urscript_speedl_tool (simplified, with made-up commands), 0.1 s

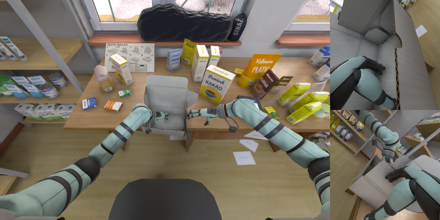R 164 530 329, -30 95 8, -92 -31 23, 81, tips 13 -8 103, 18 89 103, 3 91 103. L -32 625 383, -8 98 17, -88 1 -48, 78, tips 9 6 104, 17 -87 105, 3 -83 105. Base. Head 0 48. Camera 1397, 0 80 60, 100 0 0

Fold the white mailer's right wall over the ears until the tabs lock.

right: speedl(in_tool([-0.032, 0.094, 0.037, 0.26, 0.08, -0.32]), a=5)
right: rq_move(0)
right: set_thumb([0.005, 0.031, 0.025])
right: set_index([-0.003, -0.029, 0.029])
right: set_middle([0.000, -0.046, 0.019])
left: speedl(in_tool([0.000, 0.000, 0.000, 0.00, 0.00, 0.00]), a=5)
left: rq_move(1)
left: set_thumb([0.000, 0.000, 0.000])
left: set_index([0.000, 0.000, 0.000])
left: set_middle([0.000, 0.000, 0.000])
set_base([0.000, 0.000, 0.00])
set_head([0.00, 0.00])
